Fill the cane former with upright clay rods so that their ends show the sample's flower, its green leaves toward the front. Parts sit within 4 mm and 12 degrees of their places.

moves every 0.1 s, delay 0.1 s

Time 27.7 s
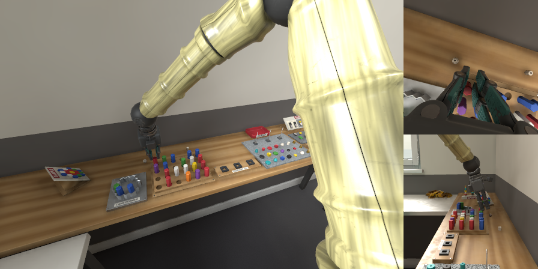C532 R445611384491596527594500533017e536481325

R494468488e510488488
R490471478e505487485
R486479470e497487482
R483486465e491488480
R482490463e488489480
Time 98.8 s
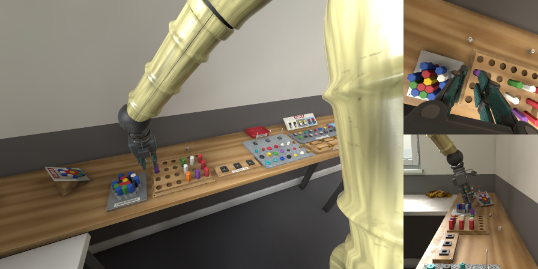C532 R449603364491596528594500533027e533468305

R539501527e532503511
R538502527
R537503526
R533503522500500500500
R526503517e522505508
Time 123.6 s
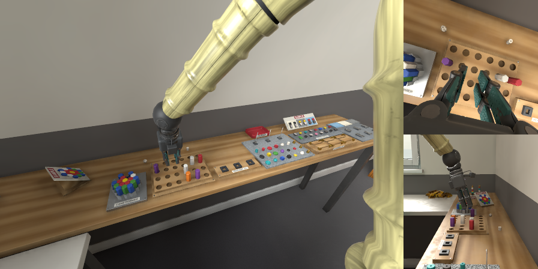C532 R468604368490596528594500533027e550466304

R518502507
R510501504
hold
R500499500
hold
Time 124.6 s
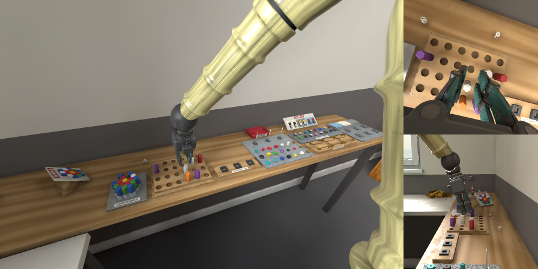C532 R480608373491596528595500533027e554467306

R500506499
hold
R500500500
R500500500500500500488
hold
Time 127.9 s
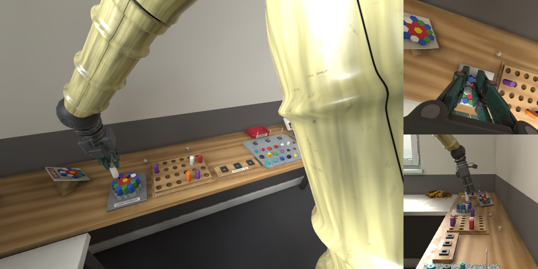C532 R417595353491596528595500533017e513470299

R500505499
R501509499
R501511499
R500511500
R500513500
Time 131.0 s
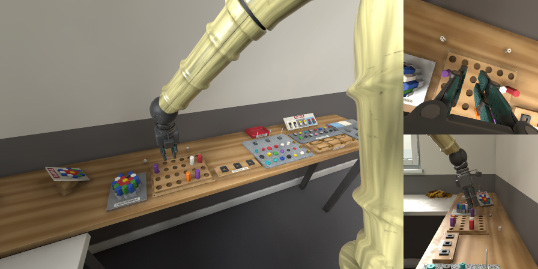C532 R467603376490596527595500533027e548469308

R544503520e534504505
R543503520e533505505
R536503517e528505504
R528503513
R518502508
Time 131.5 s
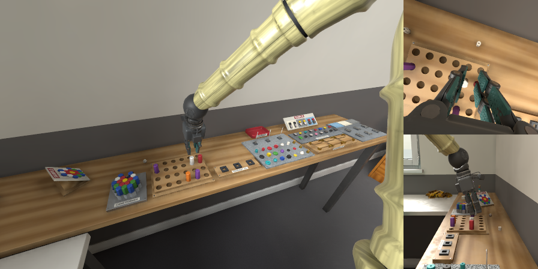C532 R490604387490596527594500533027e567472312

R509500504
R504500502
hold
hold
R499499500
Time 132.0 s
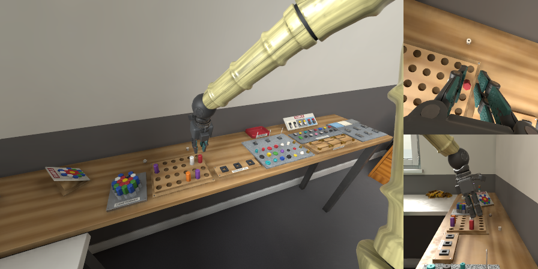C532 R496605389491596527595500533027e571472312

hold
hold
R500508500
R500515499
R499515500
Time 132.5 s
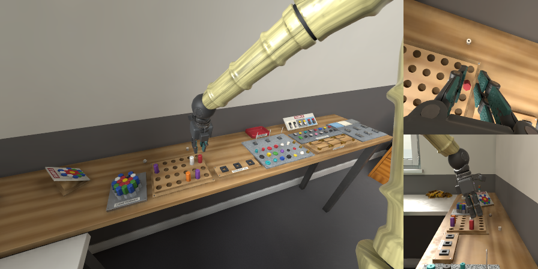C532 R496606390491596528595500533027e570473313

R500510500
R500506499
hold
R500501500
R500500500500500500488
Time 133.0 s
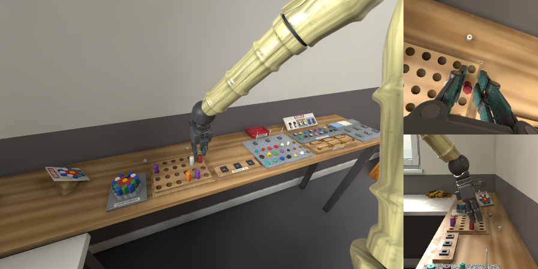C532 R496611389491596528595500533027e566473314

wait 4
R500500500500500500496
hold
hold
R500493499
R500485499e512498495
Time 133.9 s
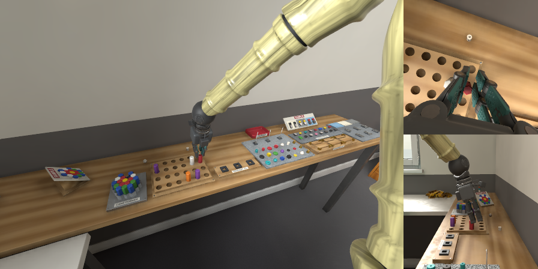C532 R496612389491596528595500533017e566473314

R500474499e518497491
R499467500e518495487
R494468498e513494487
R488474494e503494490
R476484489e489493492
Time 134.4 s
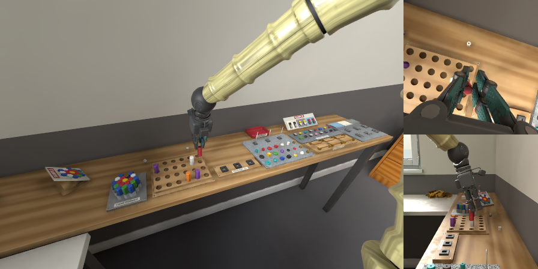C532 R495599389491596528595500533017e574471309

R466493484e475494496
R458499481e467494496
R455500479e464494496
R454501479e463495496
R454500479e464496496
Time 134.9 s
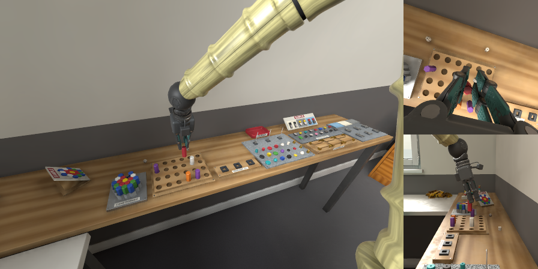C532 R476593380491596528595499532017e560467306

R454501478e465498495
R454501478e465499495
R454501478
R454501479
R455501478
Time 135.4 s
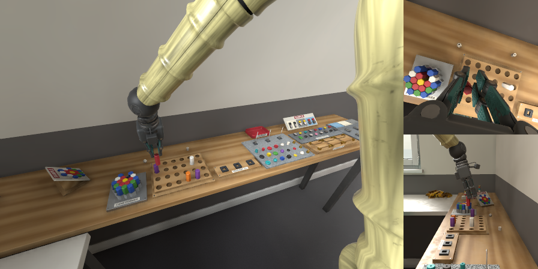C532 R451594368491596528595499532017e538466302

R456501479e469504495
R463501482e475504498
R471501487e480503497
R482500491e487502498
R490500495e494501499
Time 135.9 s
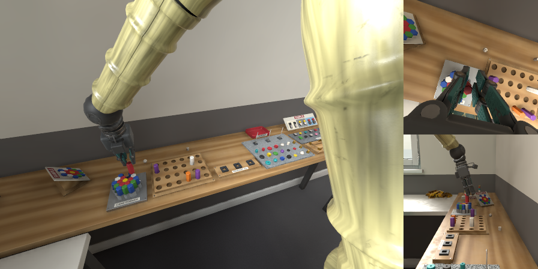C532 R429595358491596528595499532017e522468299

Re498500500
hold
hold
hold
R500504499
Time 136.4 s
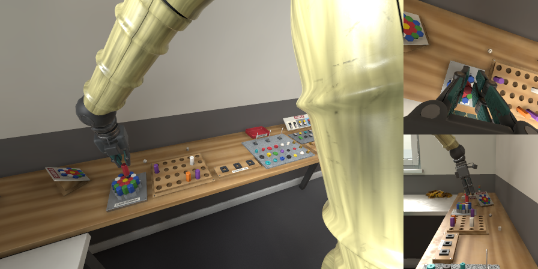C532 R426595356491596528595500533017e520468299

R500509499
R500511499
R500511500
R500513500
R500516500
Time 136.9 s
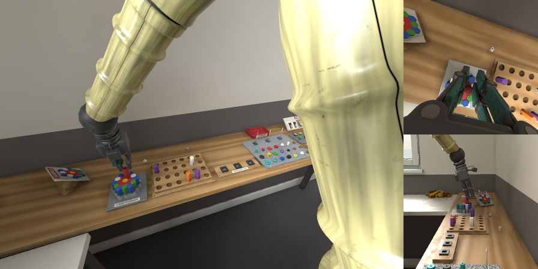C532 R426600356491596528595500533017e517469299

R500516500
R500513500
R500508500
R500504500500500500510
R500501500500500500506
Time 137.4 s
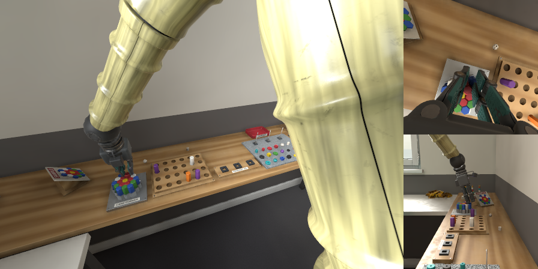C532 R426607356491596528595500533017e512471300

hold
hold
hold
hold
R500496499
R501492500
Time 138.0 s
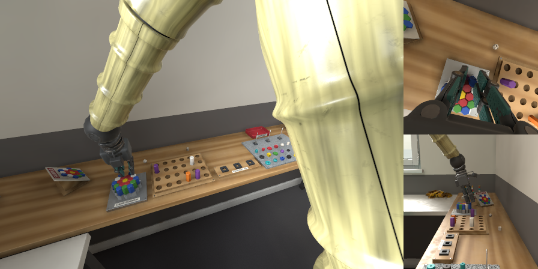C532 R426607356491596528595500533024e512471300

R506491503
R513493507500500500503
R524496512e522497507
R534498516e529497509
R541499520e532497509
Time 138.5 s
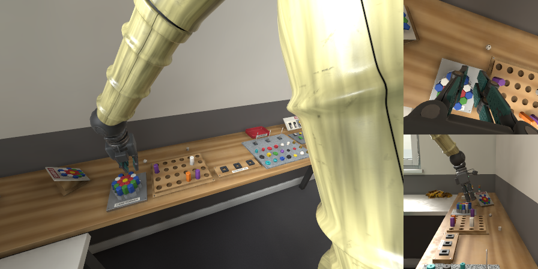C532 R432603359491596528595500533024e519470301

R545499522e534497509
R545499523e536498509
R546500523e536499509
R546501523e536500508
R546501523e536501508
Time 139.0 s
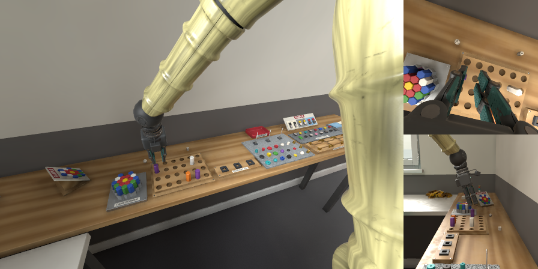C532 R456603371490596528594500533027e539468306

R546502523e535503508
R544503522e533504507
R537503518e528504505
R528503514e521503504
R518502509
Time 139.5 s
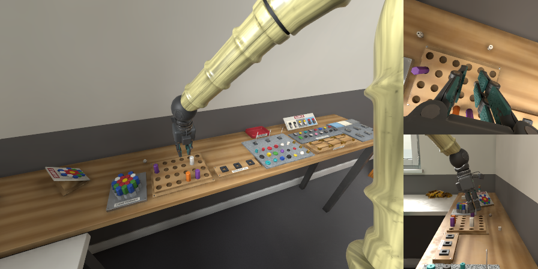C532 R481604383490596527594500533027e558470311

R509500505
hold
R501499500
R500500500
hold
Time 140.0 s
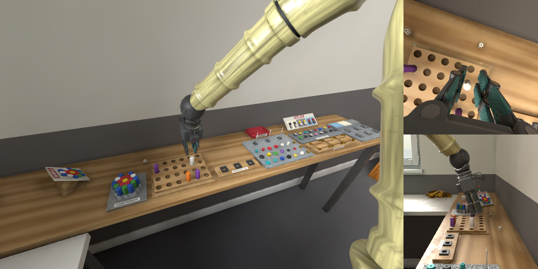C532 R486605386491596528594500533027e562471311

R499501500
R500508499
R500514499
R500514500
R500511500
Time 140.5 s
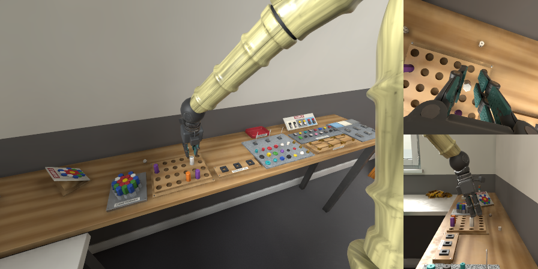C532 R486608386491596528595500532027e560471313

R500506499
hold
R500501500
R500500500500500500488
hold
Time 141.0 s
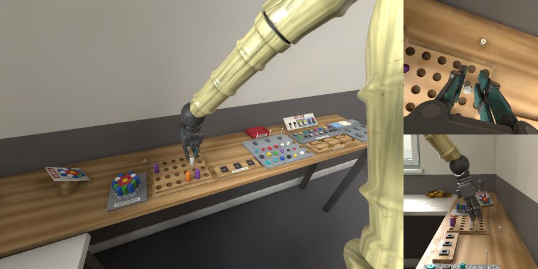C532 R486612386491596528595500533027e557472314

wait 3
R500500500500500500496
hold
hold
R499493500
R498485499
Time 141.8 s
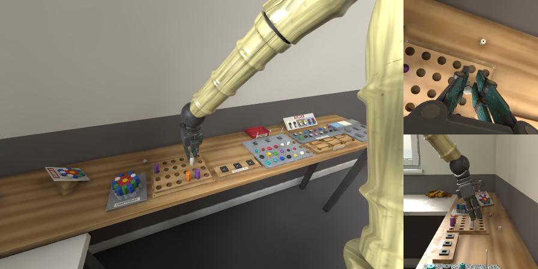C532 R486611386491596528595500533017e557472314

R494475497e513495491
R487468494e511494489
R473471489e496492488
R460478483e480493490
R453485481e470494491
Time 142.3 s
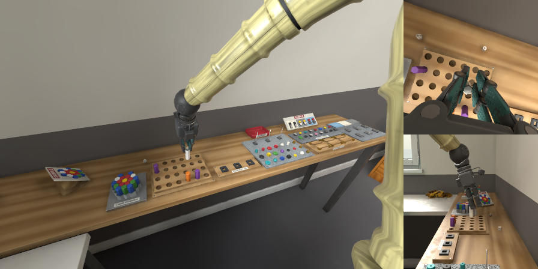C532 R480598383491596528595500533017e560469309

R452490480e467496493
R452496480e465498495
R451498480e464500495
R451500480e463501495
R452501480e463502495
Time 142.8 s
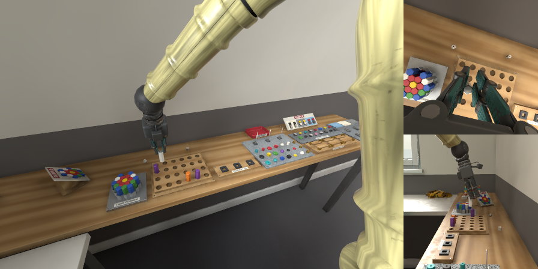C532 R453593372491596528595499532017e541467304

R452502480e464504495
R453502481e465505495
R461502484
R471501487
R482501492
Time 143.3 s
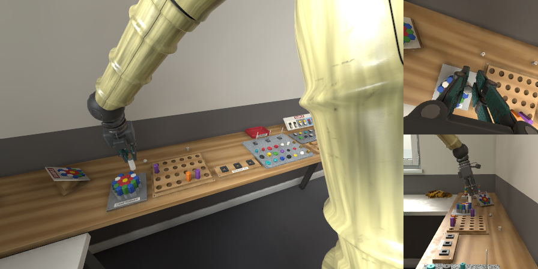C532 R428594362492596528595499532017e521469301

R490500496
R496500499
hold
hold
hold
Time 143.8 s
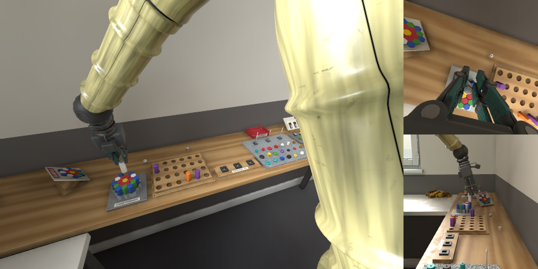C532 R423595360491596528595500533017e516470300

hold
R500505499
R500509498
R500511499
R500511499500500499500
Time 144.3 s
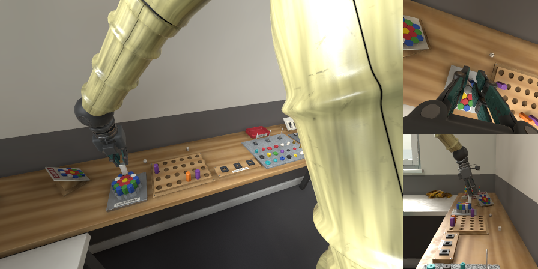C532 R423597359491596528595500533017e515470300

R501514499
R500516499
R500515499e494505504
R501513500
R501509500
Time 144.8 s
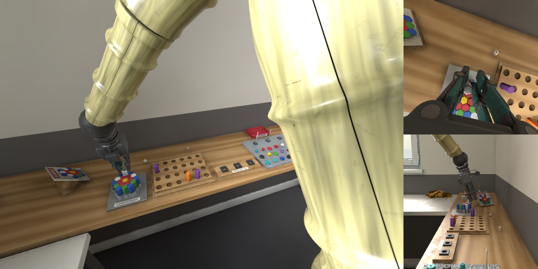C532 R423605359492596528594499533017e511472301

R499504500500500500510
R499501500500500500506
R500500500
hold
hold
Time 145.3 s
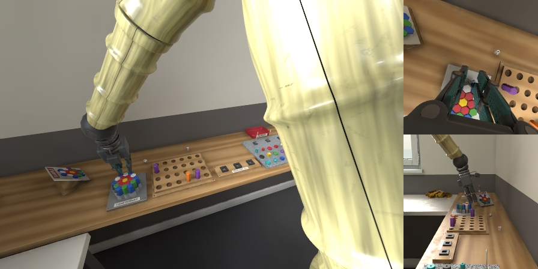C532 R423607359492596528595499533024e510473302

hold
R500494500
R500487500
R500479499
R501473498500500500540
R502471494498500500540
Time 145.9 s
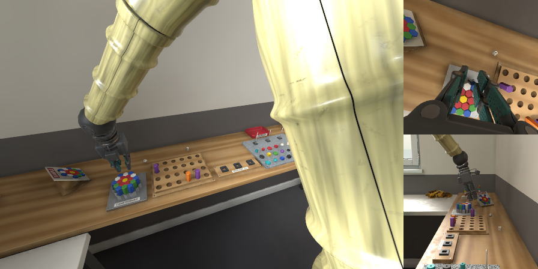C532 R423602359492596528595499533024e513472301

R504473489496500499540e522494504
R505480487495500498540
R504488486495500499540
R504493486495500499534
R504496486495500498500
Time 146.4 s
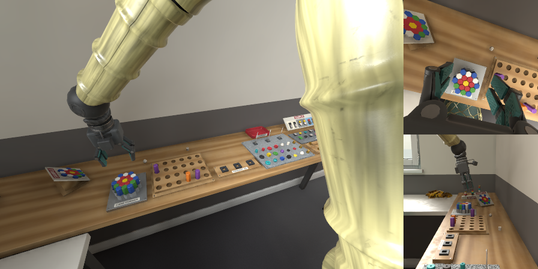C532 R425589353493597521595500533089e523468301

R504499489495500499500
R503501493496500499500
hold
R500500498
hold
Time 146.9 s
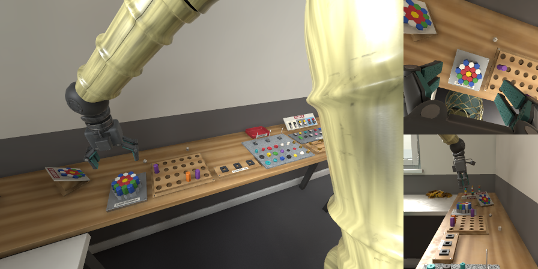C532 R427589348495599515595500533112e525469302

hold
hold
hold
hold
hold
